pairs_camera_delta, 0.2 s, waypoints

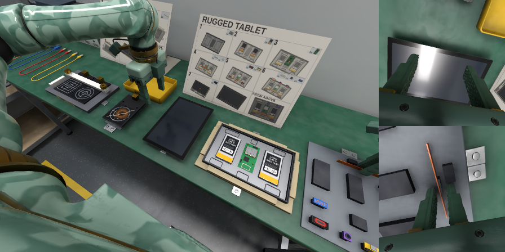R 527 126 458, 0 60 80, 48 -70 53, 16. L -113 -106 494, 0 61 80, 48 -70 53, 66. Base. Camera 1264, 0 -60 -80

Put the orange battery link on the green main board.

R: position x=+0 y=+0 z=+1 | L: position x=+0 y=+0 z=+0
